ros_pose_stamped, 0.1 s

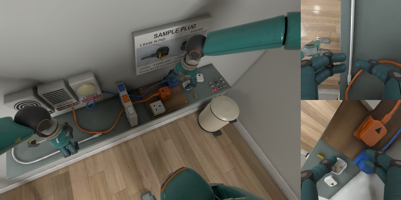R 516 -193 86, 8 -2 -100, 70 71 4, 56, tips 0 -37 146, 12 36 146, -12 35 146. L 430 304 41, -1 0 -100, 100 8 -1, 15, tips 0 17 130, 12 -16 131, -12 -15 131. Base. Camera 212 94 633, 43 -21 -88, -35 -93 5
right_pose: {position: {x: 0.5160, y: -0.1928, z: 0.0859}, orientation: {x: 0.379, y: 0.925, z: 0.004, w: 0.043}}
right_gripper: {position: 0.0556}
right_thumb: {thumb_x: 0.0000, thumb_y: -0.0371, thumb_z: 0.1457}
right_index: {index_x: 0.0115, index_y: 0.0359, index_z: 0.1465}
right_middle: {middle_x: -0.0115, middle_y: 0.0353, middle_z: 0.1464}
left_pose: {position: {x: 0.4297, y: 0.3036, z: 0.0414}, orientation: {x: -0.678, y: -0.735, z: 0.002, w: 0.002}}
left_gripper: {position: 0.0153}
left_thumb: {thumb_x: 0.0000, thumb_y: 0.0169, thumb_z: 0.1297}
left_index: {index_x: 0.0115, index_y: -0.0157, index_z: 0.1306}
left_middle: {middle_x: -0.0115, middle_y: -0.0154, middle_z: 0.1307}
base: {forward: 0.0000, left: 0.0000, turn_left: 0.000}

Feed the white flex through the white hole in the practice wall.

right_pose: {position: {x: 0.5181, y: -0.2060, z: 0.0820}, orientation: {x: 0.311, y: 0.950, z: -0.010, w: 0.034}}
right_gripper: {position: 0.0561}
right_thumb: {thumb_x: 0.0000, thumb_y: -0.0377, thumb_z: 0.1460}
right_index: {index_x: 0.0115, index_y: 0.0362, index_z: 0.1465}
right_middle: {middle_x: -0.0115, middle_y: 0.0357, middle_z: 0.1465}
left_pose: {position: {x: 0.4295, y: 0.3036, z: 0.0403}, orientation: {x: -0.678, y: -0.735, z: 0.003, w: 0.003}}
left_gripper: {position: 0.0157}
left_thumb: {thumb_x: 0.0000, thumb_y: 0.0170, thumb_z: 0.1297}
left_index: {index_x: 0.0115, index_y: -0.0160, index_z: 0.1310}
left_middle: {middle_x: -0.0115, middle_y: -0.0158, middle_z: 0.1312}
base: {forward: -0.0001, left: 0.0001, turn_left: 0.000}
